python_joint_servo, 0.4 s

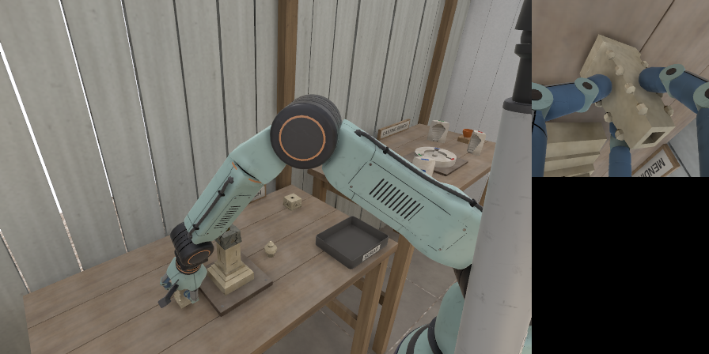R joints -35 46 94 -57 23 86, 531 312 64, 43 -2 -90, 90 -1 43, 27, tips 0 -16 144, 22 12 146, -21 12 146. Torso joints 287. Base. Camera -88 518 720, 70 -55 -46, -62 -79 0
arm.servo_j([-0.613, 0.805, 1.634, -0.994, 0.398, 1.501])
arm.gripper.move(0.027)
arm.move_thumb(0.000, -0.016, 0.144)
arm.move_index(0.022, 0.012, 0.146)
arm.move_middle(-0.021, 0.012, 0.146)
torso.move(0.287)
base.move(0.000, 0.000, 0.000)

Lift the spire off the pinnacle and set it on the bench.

arm.servo_j([-0.611, 0.805, 1.644, -1.023, 0.383, 1.533])
arm.gripper.move(0.013)
arm.move_thumb(0.000, -0.007, 0.140)
arm.move_index(-0.008, 0.003, 0.130)
arm.move_middle(0.009, 0.003, 0.129)
